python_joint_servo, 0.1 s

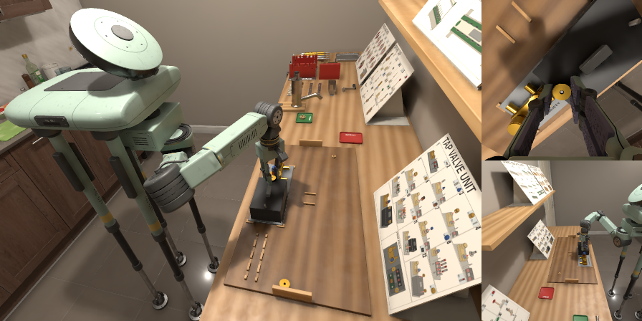R joints 68 111 -69 127 -61 93 110, 565 13 99, 0 0 -100, -72 -69 0, 26. Torso joints 610. Base. Camera 723 -694 727, -28 75 -60, 96 26 -12
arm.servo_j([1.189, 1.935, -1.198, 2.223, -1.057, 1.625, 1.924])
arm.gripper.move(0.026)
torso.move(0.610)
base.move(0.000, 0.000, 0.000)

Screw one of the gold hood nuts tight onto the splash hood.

arm.servo_j([1.198, 1.958, -1.208, 2.222, -1.045, 1.603, 2.024])
arm.gripper.move(0.012)
